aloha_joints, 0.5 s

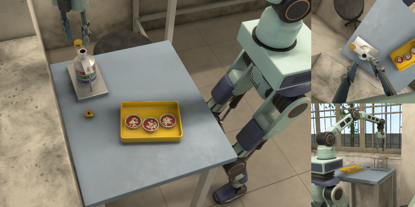R joints 8 54 -16 51 13 76 105, 665 -170 217, 1 0 -100, -81 58 -1, 48. Torso joints 403. Base. Camera 733 699 929, -24 -58 -78, -95 32 5
[0.139, 0.934, -0.282, 0.898, 0.232, 1.327, 1.826, 0.35, 0.403, 0.000, 0.000, 0.000]

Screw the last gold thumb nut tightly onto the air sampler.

[0.069, 0.930, -0.028, 1.012, 0.024, 1.197, 0.990, 0.35, 0.404, 0.000, 0.000, 0.000]
